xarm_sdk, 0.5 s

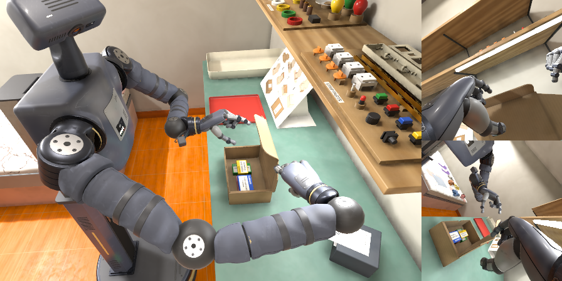R 594 -176 1071, 4 58 -81, -48 72 50, 32, tips 15 14 125, 15 80 126, 6 44 74, -10 40 66, -22 39 59. L 493 26 1090, 83 -16 -53, -55 -17 -82, 49, tips 15 -3 124, 15 -90 126, 6 -44 74, -10 -40 66, -21 -39 59. Base. Camera 379 -629 1664, 2 74 -68, 100 -6 -4
right.set_servo_cartesian([594.1, -176.1, 1070.8, 148.6, 18.0, -157.0])
right.set_gripper_position(287)
right.move_thumb(14.7, 14.1, 124.7)
right.move_index(15.1, 79.6, 125.5)
right.move_middle(6.2, 43.5, 74.0)
right.move_ring(-10.3, 40.3, 65.9)
right.move_little(-21.5, 39.1, 59.2)
left.set_servo_cartesian([492.6, 26.0, 1090.1, -123.1, -13.3, -92.5])
left.set_gripper_position(434)
left.move_thumb(15.4, -2.9, 124.4)
left.move_index(15.2, -90.0, 126.4)
left.move_middle(6.5, -43.8, 74.1)
left.move_ring(-9.7, -40.3, 65.7)
left.move_little(-21.5, -39.0, 59.3)
base.move(0.0, 0.0, 0.0)

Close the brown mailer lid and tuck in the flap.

right.set_servo_cartesian([592.3, -163.0, 1072.6, 148.6, 16.7, -157.3])
right.set_gripper_position(286)
right.move_thumb(14.7, 14.9, 124.7)
right.move_index(15.1, 79.8, 125.5)
right.move_middle(6.2, 44.0, 73.2)
right.move_ring(-10.4, 40.5, 65.9)
right.move_little(-20.9, 38.9, 58.4)
left.set_servo_cartesian([494.0, 72.3, 1092.7, -141.6, -5.3, -97.3])
left.set_gripper_position(305)
left.move_thumb(15.4, -13.3, 124.4)
left.move_index(15.3, -80.2, 125.4)
left.move_middle(6.5, -43.8, 73.3)
left.move_ring(-9.8, -41.1, 65.8)
left.move_little(-21.3, -39.0, 59.3)
base.move(-0.2, 0.0, 0.0)
